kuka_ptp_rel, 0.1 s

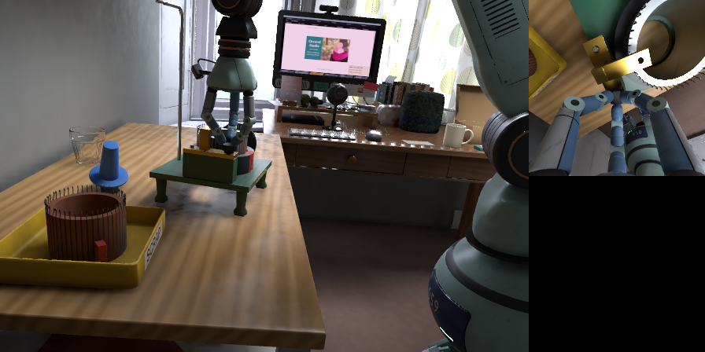R joints 19 12 97 4 60 135, 440 -148 157, 0 -1 -100, -91 -42 1, 12, tips 0 -15 147, 12 7 146, -12 7 146. Torso joints 151. Base. Camera 386 611 320, -2 -95 -30, -100 0 8

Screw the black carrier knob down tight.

PTP_REL {A1 -0.03, A2 -0.01, A3 0.01, A4 -0.01, A5 0.00, A6 12.43}
GRIP(18.8)
SET_index({index_x 1.0, index_y 1.1, index_z -0.1})
